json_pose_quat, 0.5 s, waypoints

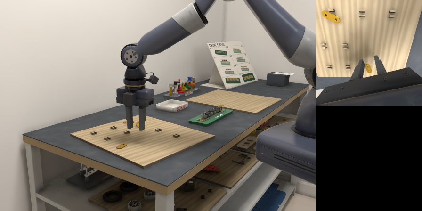R 458 380 65, 0 -1 -100, -87 -49 0, 32. Base. Camera -371 875 381, 79 -56 -25, -57 -82 1
{"arm": {"position": [0.458, 0.380, 0.065], "rotation": [0.005, 0.862, -0.507, 0.005], "gripper": 0.032}, "base": [0.000, 0.000, 0.000]}

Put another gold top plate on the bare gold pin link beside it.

{"arm": {"position": [0.445, 0.439, 0.041], "rotation": [0.003, 0.866, -0.500, 0.004]}}
